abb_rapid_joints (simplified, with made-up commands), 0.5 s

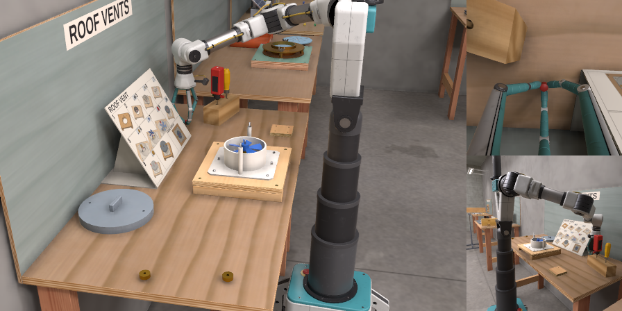R joints 70 44 -90 83 76 -75 -24, 628 -297 28, 0 0 -100, 42 91 0, 12, tips 0 -14 198, 11 6 198, -9 5 198. Torso joints 476. Base. Camera -19 1623 850, 21 -88 -43, -97 -23 0
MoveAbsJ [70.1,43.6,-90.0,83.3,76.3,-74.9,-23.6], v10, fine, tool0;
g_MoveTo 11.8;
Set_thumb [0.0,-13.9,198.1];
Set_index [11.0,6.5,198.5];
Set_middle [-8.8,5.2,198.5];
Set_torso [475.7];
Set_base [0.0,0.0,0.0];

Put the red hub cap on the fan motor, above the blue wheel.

MoveAbsJ [71.4,50.5,-92.0,113.5,72.0,-80.2,-8.8], v300, fine, tool0;
g_MoveTo 0.5;
Set_thumb [0.0,-2.2,194.1];
Set_index [-4.7,-2.2,192.1];
Set_middle [6.0,-4.1,192.1];
Set_base [-0.1,-0.1,0.0];
